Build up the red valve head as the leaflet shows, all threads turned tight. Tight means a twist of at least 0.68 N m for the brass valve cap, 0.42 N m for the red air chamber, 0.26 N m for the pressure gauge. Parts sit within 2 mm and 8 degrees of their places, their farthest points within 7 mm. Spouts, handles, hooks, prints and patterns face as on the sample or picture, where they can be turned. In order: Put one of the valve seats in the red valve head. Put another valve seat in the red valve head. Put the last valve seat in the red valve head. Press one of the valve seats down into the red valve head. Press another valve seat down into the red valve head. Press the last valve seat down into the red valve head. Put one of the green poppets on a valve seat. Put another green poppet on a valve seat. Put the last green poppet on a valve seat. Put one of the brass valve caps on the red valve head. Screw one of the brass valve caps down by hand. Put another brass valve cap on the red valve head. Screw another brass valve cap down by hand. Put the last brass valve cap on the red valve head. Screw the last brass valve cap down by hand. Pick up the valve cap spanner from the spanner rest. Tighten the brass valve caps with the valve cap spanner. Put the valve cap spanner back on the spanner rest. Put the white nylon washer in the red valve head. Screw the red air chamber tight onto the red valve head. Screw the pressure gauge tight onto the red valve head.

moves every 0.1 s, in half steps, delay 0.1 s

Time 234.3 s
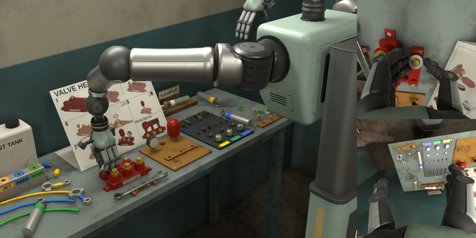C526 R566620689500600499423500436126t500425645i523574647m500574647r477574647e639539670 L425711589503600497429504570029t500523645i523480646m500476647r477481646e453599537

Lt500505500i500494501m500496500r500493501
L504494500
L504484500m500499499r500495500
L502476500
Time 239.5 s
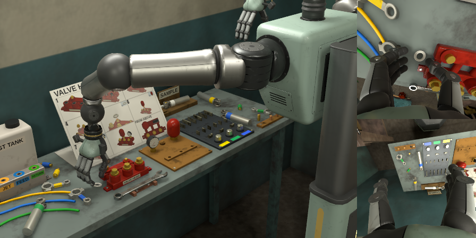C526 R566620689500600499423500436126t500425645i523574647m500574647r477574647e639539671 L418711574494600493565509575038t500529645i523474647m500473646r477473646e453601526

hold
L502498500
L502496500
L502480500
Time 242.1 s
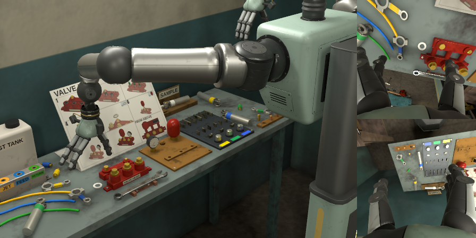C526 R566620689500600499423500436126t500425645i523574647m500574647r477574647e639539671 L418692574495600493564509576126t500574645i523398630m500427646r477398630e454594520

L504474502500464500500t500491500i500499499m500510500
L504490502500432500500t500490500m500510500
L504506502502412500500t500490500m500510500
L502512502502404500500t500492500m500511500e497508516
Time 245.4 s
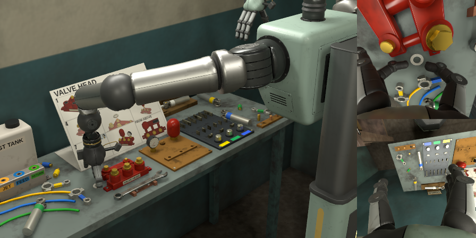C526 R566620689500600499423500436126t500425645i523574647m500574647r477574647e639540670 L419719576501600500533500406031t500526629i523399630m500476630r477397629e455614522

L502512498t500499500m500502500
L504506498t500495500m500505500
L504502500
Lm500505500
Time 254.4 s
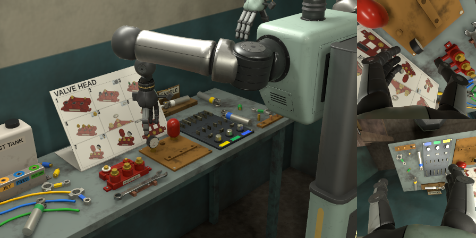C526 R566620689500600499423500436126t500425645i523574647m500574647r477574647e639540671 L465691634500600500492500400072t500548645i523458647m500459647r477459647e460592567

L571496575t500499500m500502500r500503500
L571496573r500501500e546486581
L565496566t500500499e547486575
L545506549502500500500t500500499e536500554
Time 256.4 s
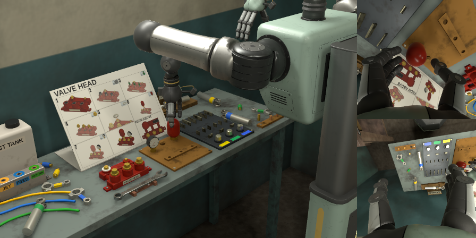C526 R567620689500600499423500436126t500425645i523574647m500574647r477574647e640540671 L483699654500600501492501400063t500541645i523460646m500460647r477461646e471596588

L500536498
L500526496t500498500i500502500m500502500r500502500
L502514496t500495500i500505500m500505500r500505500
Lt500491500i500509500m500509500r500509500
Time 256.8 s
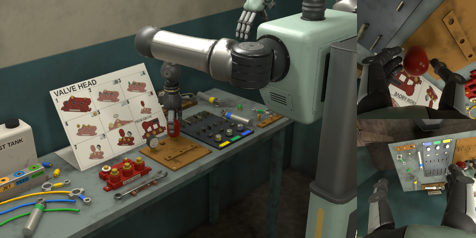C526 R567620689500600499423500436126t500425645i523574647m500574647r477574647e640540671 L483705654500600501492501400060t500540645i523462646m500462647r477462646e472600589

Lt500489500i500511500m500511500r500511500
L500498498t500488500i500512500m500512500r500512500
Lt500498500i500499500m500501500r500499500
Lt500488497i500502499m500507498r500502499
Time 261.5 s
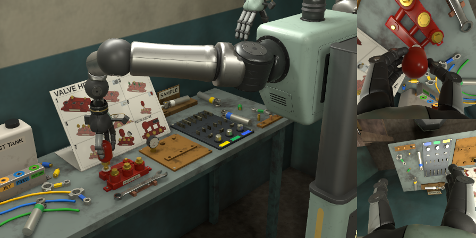C526 R566620689500600499423500436126t500425645i523574647m500574647r477574647e639540671 L426695590501600502491502400046t500530644i523475645m500466647r477475645e454592528

L502510496
L502510496
L502508500
L504506500
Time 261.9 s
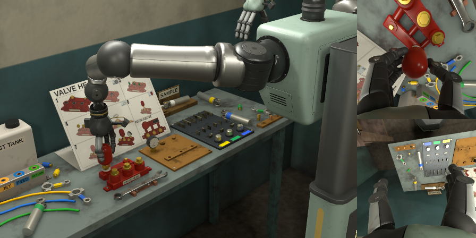C526 R566620689500600499423500436126t500425645i523574647m500574647r477574647e639540671 L426698589502600502491502400046t500530644i523475645m500466647r477475645e454593528

L504504500
hold
Li500510498
hold
hold
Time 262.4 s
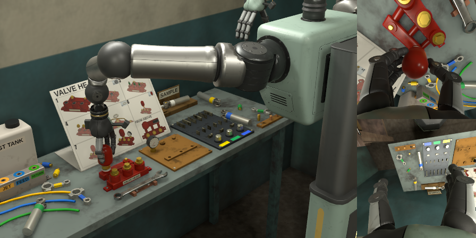C526 R566620689500600499423500436126t500425645i523574647m500574647r477574647e639540671 L426698589501600503491503400046t500530644i523475645m500466647r477475645e454593528

L500502500500546500500e499506510
L500502500500592500500e499508510
L500502502500608500500t500474491i500509498m500524494r500510497
L500504502498602500500t500481494i500507498m500518496r500508498
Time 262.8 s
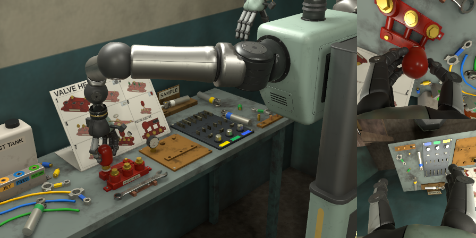C526 R566620689500600499423500436126t500425645i523574647m500574647r477574647e639540671 L425698589503600502435504424046t500530644i523475645m500466647r477475645e453594529

L500502502498566500500t500493498i500502499m500506499r500503499e499502514
L502500502498526500500t500501500i500499500m500499500r500499500
L508496503498506502500
L513492509498502504500i500499500m500499500r500499500
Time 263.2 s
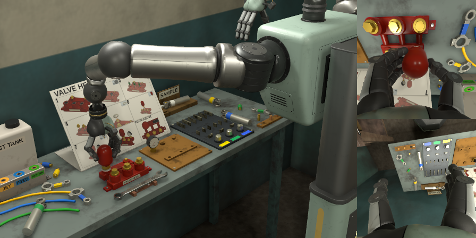C526 R566620689500600499423500436126t500425645i523574647m500574647r477574647e639540670 L426698590503600501421503439050t500533645i523474645m500465647r477475645e453594530

L513490515t500499500i500499500m500499500r500498500
L510488521498500502500t500500499i500497500m500497500r500496500
L508488536t500502499i500491501m500494500r500491501
L511490547t500505499i500487501m500491500r500487501
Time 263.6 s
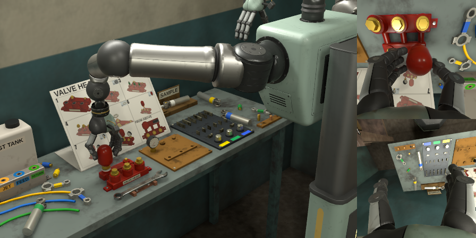C526 R566620688500600500423500436126t500425645i523574647m500574647r477574647e639540670 L426697593501600500421501438061t500541645i523471646m500463647r477471646e453593534

L522492555m500493500r500489501
L536492552t500499500m500497500
L549496535i500496500m500501500r500496500
L555498512t500495500i500498500r500498500
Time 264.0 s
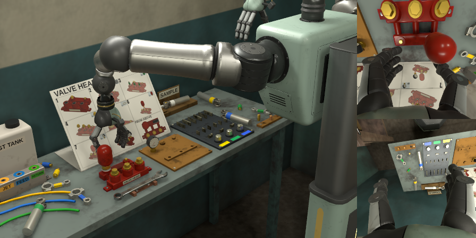C526 R566620689500600499423500436126t500425645i523574647m500574647r477574647e640540670 L433696605501600500420501439070t500546645i523460646m500457647r477460647e454593542

L555498488
L548500467t500497500
L532500448500498500500
L518502437m500501500e500496448
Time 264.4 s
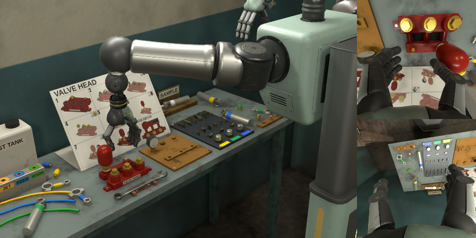C526 R567620689500600499423499436126t500425645i523574647m500574647r477574647e640540670 L441696601500600500420500440061t500537644i523459646m500458647r477459647e453593535

L494504436t500506501
L474504442t500509501
L455504461t500511501
L447504484t500512501
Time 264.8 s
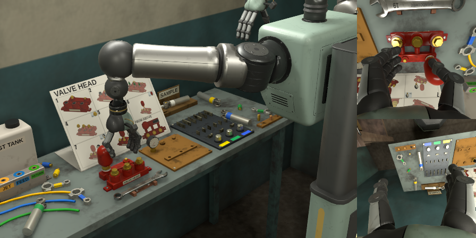C526 R567620688500600500423500436126t500425645i523574647m500574647r477574647e639540670 L438696589501600500421500438061t500538645i523459646m500459647r477459647e454593526

L447502510t500511500
L456500531
L473498546
L490498555500502500500t500499500
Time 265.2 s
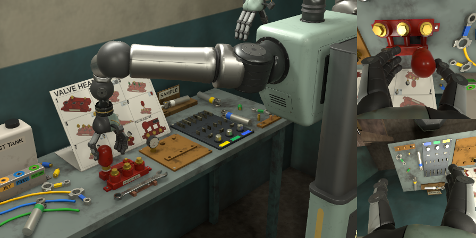C526 R566620689500600499423500436126t500425645i523574647m500574647r477574647e639540670 L428697594501600500421501438074t500550645i523459646m500459647r477459647e453594533

L510496551t500496500
L527496546t500494500
L542498531t500492500
L551498512t500491500
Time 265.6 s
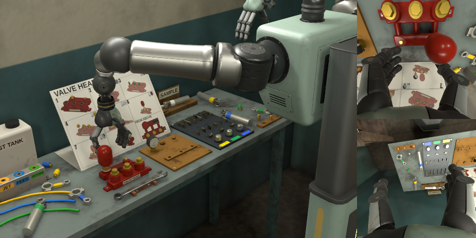C526 R566620689500600499423500436126t500425645i523574647m500574647r477574647e640540670 L431697604501600500420501439073t500549645i523459646m500459647r477459647e454594541

L555498488t500491500e499494488
L552498466t500493500
L534500445
L516502437t500500501
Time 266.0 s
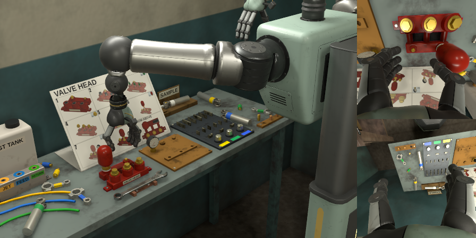C526 R567620689500600499423499436126t500425645i523574647m500574647r477574647e640540671 L442696599501600500420501440058t500535644i523459646m500459647r477459647e453593535

L494504436t500504501
L474504444t500508501
L457506461t500511501
L447504482t500513501
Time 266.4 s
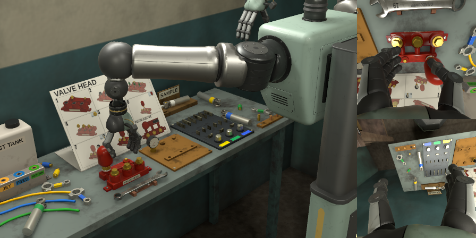C526 R567620688500600499423500436126t500425645i523574647m500574647r477574647e639540671 L438697589501600499421500439058t500535645i523459646m500459647r477459647e454594526

L447502510t500513500
L452502533t500509500
L471500548e498494558
L490498555
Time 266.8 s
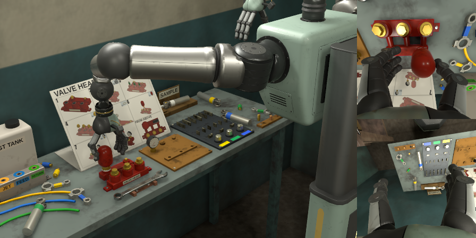C526 R566620689500600499423500436126t500425645i523574647m500574647r477574647e639540671 L428698594501600500421501439073t500550645i523459646m500459647r477459647e453594533

L512496553t500497500
L527496544t500495500
L540496529t500492500
L551498512t500491500
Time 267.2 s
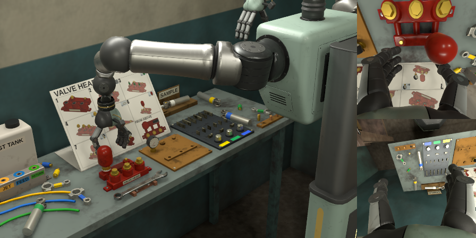C526 R566620689500600499423500436126t500425645i523574647m500574647r477574647e640540671 L431697604501600500420501439073t500550645i523459646m500459647r477459647e454594542

L555498488t500491500
L550498464t500493499
L534500445
L516502437t500501500
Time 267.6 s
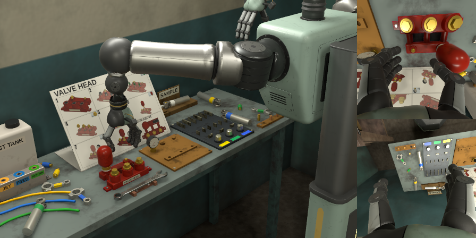C526 R567620689500600499423499436126t500425645i523574647m500574647r477574647e640539671 L441697601501600500420501440059t500536644i523459646m500459647r477459647e453594535

L494502436t500505500
L474504442t500508501e503496460
L457504461t500511501e502494476
L444504478t500514501
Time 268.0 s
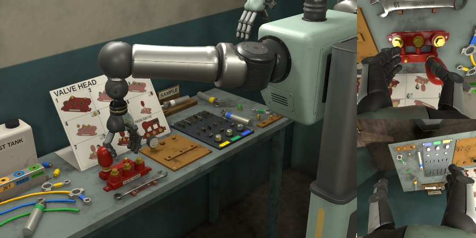C526 R567620689500600499423499436126t500425645i523574647m500574647r477574647e639540670 L439697590501600499421500439056t500533644i523459646m500459647r477459647e454594527

L442500506t500516501
L442500528t500520501
L456496535t500518501
hold
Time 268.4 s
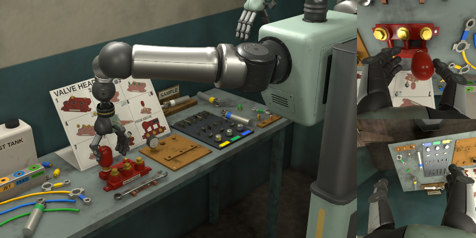C526 R565620689500600499423500436126t500425645i523574647m500574647r477574647e639540670 L428698592502600500421501438074t500550645i523459646m500459647r477459647e453594532

Lt500501500
Lt500493500
Lt500491500
hold
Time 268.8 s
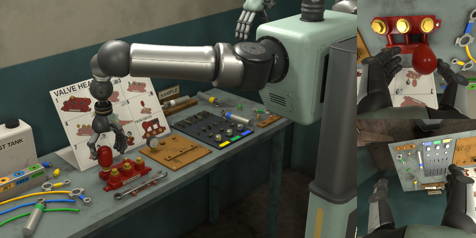C526 R567620689500600500423500436126t500425645i523574647m500574647r477574647e640540670 L429697592501600500421501439073t500549645i523459646m500459647r477459647e453594531

L502500498t500492500
L504502498t500492500
Lt500492500
Lt500492499
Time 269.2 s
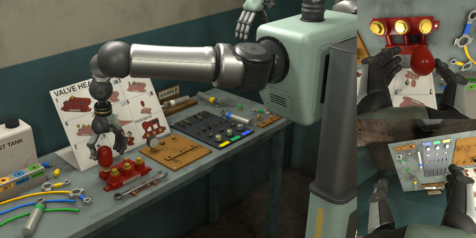C526 R566620689500600499423500436126t500425645i523574647m500574647r477574647e639540670 L428697592501600500421501439069t500546645i523459646m500459647r477459647e453594531

Lt500491499
hold
L504500498t500498500i500503500m500503499r500503500
L500502494t500500501i500506500m500506499r500506500
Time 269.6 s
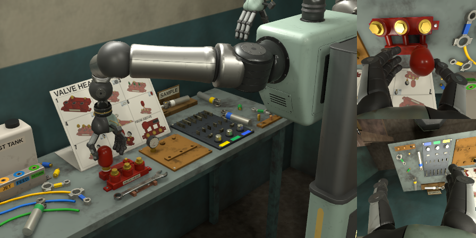C526 R566620689500600500423500436126t500425645i523574647m500574647r477574647e639540670 L428698591501600500421501439068t500545645i523460646m500459647r477460647e453594531

L493506490t500501500i500510500m500509500r500510500
L489508489i500511500m500511500r500511500
L489506489i500512500m500512500r500512500
Lt500495500i500501500m500501500r500501500
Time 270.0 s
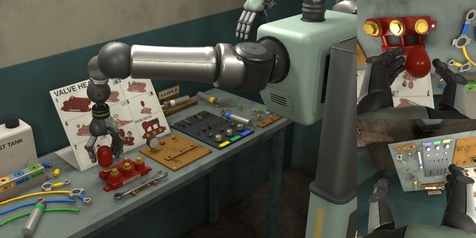C526 R566620689500600499423500436126t500425645i523574647m500574647r477574647e640540670 L426699590501600500421501439059t500545645i523471647m500468647r477471647e453595530

L500500496t500483499i500503499m500505499r500504499
Lt500469494i500509497m500513497r500509497
L500500498500510500500t500461487i500517495m500521495r500517495
L500500498500538500500t500469488m500521494
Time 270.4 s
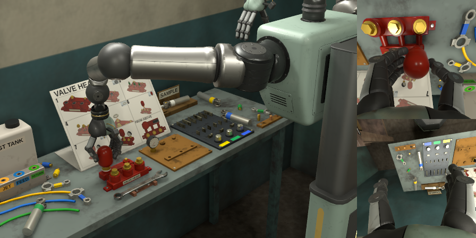C526 R566620689500600499423500436126t500425645i523574647m500574647r477574647e639540670 L426699589502600500417501444046t500531644i523478645m500467646r477475645e453595530

L502500500500562500500t500465485i500517495m500529492r500521494
L502498500500572500500t500466486m500530492e498504506
L502498500500564500500r500520494
L502500500500538502500
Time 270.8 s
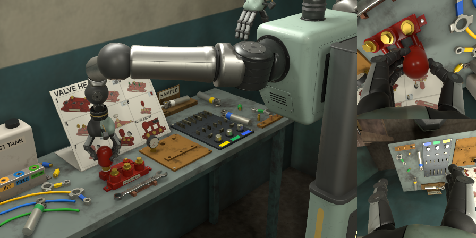C526 R566620689500600499423500436126t500425645i523574647m500574647r477574647e639539671 L426699589502600500401502484045t500531643i523478645m500467647r477477646e453595530

hold
hold
hold
L502498498498506500500t500478493i500510497m500518496r500511497
L502498500498504500500t500496500i500502500m500503500r500502500
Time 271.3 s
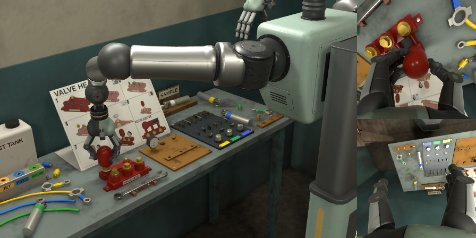C526 R566620689500600499423500436126t500425645i523574647m500574647r477574647e639539671 L426699589502600500401502484046t500531643i523478645m500467647r477477646e453595530

L502498500500504502500t500501500i500499500m500499500r500499500
hold
L502498498t500500499r500499500
Lt500500499i500499500m500499500r500499500
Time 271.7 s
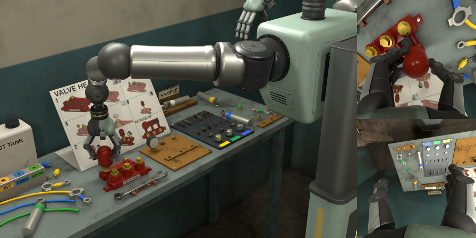C526 R566620689500600499423500436126t500425645i523574647m500574647r477574647e639539671 L426699589501600500401501485050t500533644i523476645m500465647r477475646e453595530

Lt500503500i500496500m500496500r500496500
Lt500508501i500487501m500492500r500488500
Lt500513501i500479501m500490500r500480500
Lt500509501i500485501m500494500r500485500
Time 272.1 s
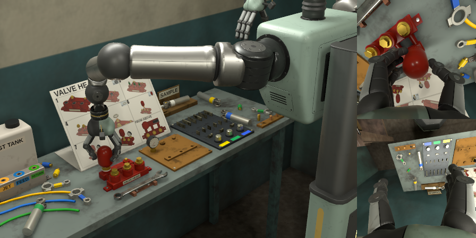C526 R566620689500600499423500436126t500425645i523574647m500574647r477574647e639539671 L425699589501600500401501486063t500539644i523465646m500459647r477465646e453595530

L502496502i500492500m500498499r500493500
L502496504t500501500i500499500m500501499
Lm500502500
hold
